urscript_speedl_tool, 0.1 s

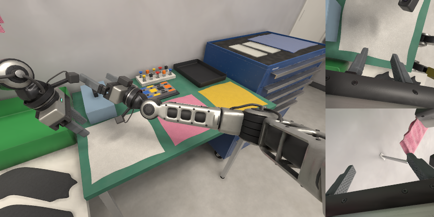R -212 236 439, -86 -27 43, -30 -42 -86, 110. L -247 338 318, 33 93 17, 47 0 -88, 49. Base. Head -20 40. Camera 464, 0 64 77, 100 0 0

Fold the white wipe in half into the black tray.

speedl(in_tool([0.149, -0.015, 0.047, -0.08, 1.03, -0.10]), a=5) # right
rq_move(0) # right
speedl(in_tool([0.000, 0.000, 0.000, 0.00, 0.00, 0.00]), a=5) # left
rq_move(141) # left
set_base([0.000, 0.000, 0.00])
set_head([0.00, 0.00])
